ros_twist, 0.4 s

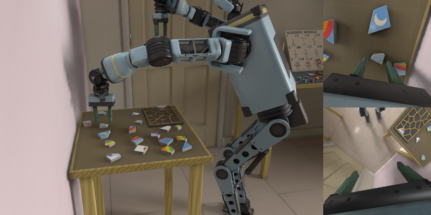R 528 -39 369, 0 0 -100, 0 100 0, 110. L 596 484 36, 0 0 -100, 91 41 0, 51. Base. Camera -123 1465 542, 37 -86 -35, -92 -39 -1

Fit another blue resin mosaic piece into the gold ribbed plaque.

right_twist: {linear: {x: 0.000, y: 0.000, z: 0.000}, angular: {x: 0.00, y: 0.00, z: 0.00}}
right_gripper: {position: 0.110}
left_twist: {linear: {x: 0.001, y: 0.001, z: -0.019}, angular: {x: 0.01, y: 0.01, z: 0.01}}
left_gripper: {position: 0.051}
cmd_vel: {linear: {x: 0.000, y: 0.000}, angular: {z: 0.000}}
